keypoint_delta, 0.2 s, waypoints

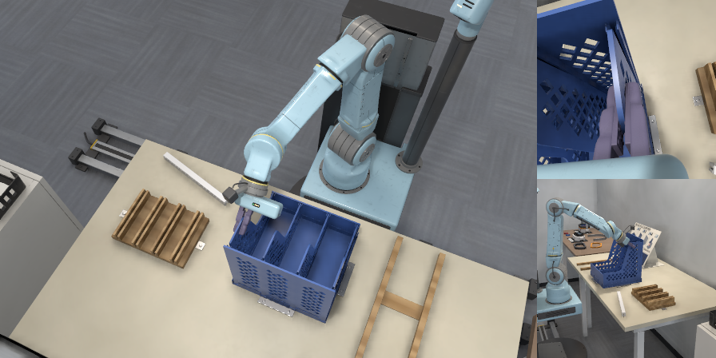R -77 1007 469, -32 61 -72, -91 0 40, 3. Base. Camera 1252, -1 86 51, 100 1 0

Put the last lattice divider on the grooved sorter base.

R499506500497501502506501498 B500500500
